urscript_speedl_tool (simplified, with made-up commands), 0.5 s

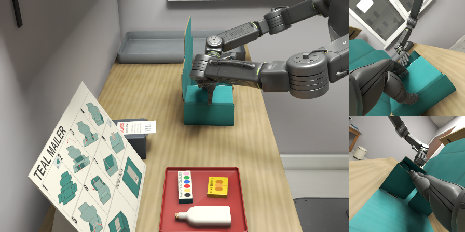R 133 700 1549, 2 88 -48, -21 -46 -86, 22, tips 40 89 62, 22 120 81, 3 127 88, -15 122 82, -34 103 72. L 97 612 1314, 3 96 28, -11 28 -95, 53, tips 13 -7 104, 18 -74 105, 3 -72 105, -10 -74 102, -23 -70 92. Camera 719, -1 46 89, 100 3 0

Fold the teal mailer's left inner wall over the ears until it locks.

right: speedl(in_tool([0.000, 0.000, 0.000, 0.00, 0.00, 0.00]), a=5)
right: rq_move(181)
right: set_thumb([0.000, 0.000, 0.000])
right: set_index([0.000, 0.000, 0.000])
right: set_middle([0.000, 0.000, 0.000])
right: set_ring([0.000, 0.000, 0.000])
right: set_little([0.002, -0.001, 0.003])
left: speedl(in_tool([-0.001, 0.003, 0.062, -0.05, 0.01, 0.01]), a=5)
left: rq_move(149)
left: set_thumb([-0.002, 0.003, 0.000])
left: set_index([0.001, 0.015, 0.000])
left: set_middle([0.000, 0.015, -0.001])
left: set_ring([0.000, 0.015, 0.000])
left: set_little([-0.001, 0.020, 0.000])
